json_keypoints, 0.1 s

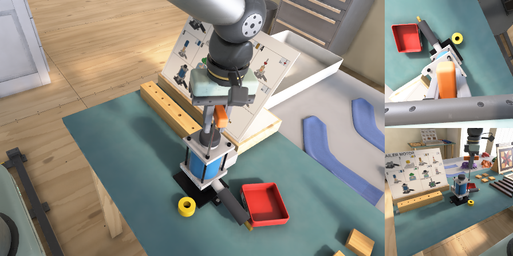R 503 -87 1095, 0 0 -100, -88 48 1, 19. Camera 200 -342 1474, 49 51 -71, 78 -62 9
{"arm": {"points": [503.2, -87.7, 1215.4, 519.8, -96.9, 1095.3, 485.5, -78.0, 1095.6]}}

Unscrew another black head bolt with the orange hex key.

{"arm": {"points": [502.6, -87.7, 1213.4, 509.1, -95.8, 1093.4, 496.5, -80.3, 1093.4]}}
